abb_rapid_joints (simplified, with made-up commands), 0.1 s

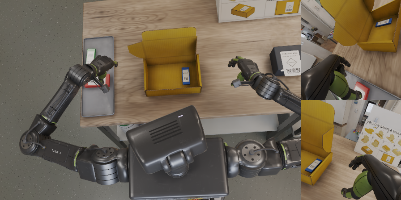R joints 79 87 -86 138 52 -47 73, 406 -244 999, 13 34 -93, 99 -3 12, 63, tips 15 8 124, 24 85 125, 6 86 126, -10 41 65, -21 39 60. L joints 43 67 -39 117 71 -65 1, 462 267 973, 8 6 -100, -78 63 -2, 54, tips 15 0 124, 15 -94 125, 7 -44 74, -10 -40 66, -22 -39 59. Torso joints 436. Base. Camera -87 -12 2179, 32 8 -94, -4 -99 -10
T_ROB_R: MoveAbsJ [78.9,86.9,-86.4,137.5,52.2,-46.5,72.5], v10, fine, tool0;
T_ROB_R: g_MoveTo 63.0;
T_ROB_R: Set_thumb [15.0,7.6,124.4];
T_ROB_R: Set_index [23.8,85.4,125.1];
T_ROB_R: Set_middle [6.0,85.9,125.7];
T_ROB_R: Set_ring [-10.0,40.7,65.5];
T_ROB_R: Set_little [-21.2,39.5,59.6];
T_ROB_L: MoveAbsJ [43.1,66.9,-39.3,117.0,71.2,-64.6,1.1], v10, fine, tool0;
T_ROB_L: g_MoveTo 53.6;
T_ROB_L: Set_thumb [15.2,-0.1,124.4];
T_ROB_L: Set_index [14.8,-93.6,125.5];
T_ROB_L: Set_middle [6.6,-43.7,74.0];
T_ROB_L: Set_ring [-10.0,-40.1,66.0];
T_ROB_L: Set_little [-21.7,-39.3,59.4];
Set_torso [436.3];
Set_base [0.0,0.0,0.0];

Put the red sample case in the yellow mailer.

T_ROB_R: Set_thumb [14.9,8.4,124.4];
T_ROB_R: Set_middle [6.0,86.2,125.2];
T_ROB_R: Set_ring [-10.0,40.7,65.3];
T_ROB_R: Set_little [-20.8,39.5,59.5];
T_ROB_L: MoveAbsJ [42.1,67.9,-39.2,117.9,65.2,-65.7,11.0], v100, fine, tool0;
T_ROB_L: g_MoveTo 53.2;
T_ROB_L: Set_thumb [15.2,-0.4,124.1];
T_ROB_L: Set_middle [6.6,-43.5,73.6];
T_ROB_L: Set_ring [-10.0,-40.0,66.1];
T_ROB_L: Set_little [-21.5,-39.3,59.5];
Set_base [0.1,-0.2,0.0];
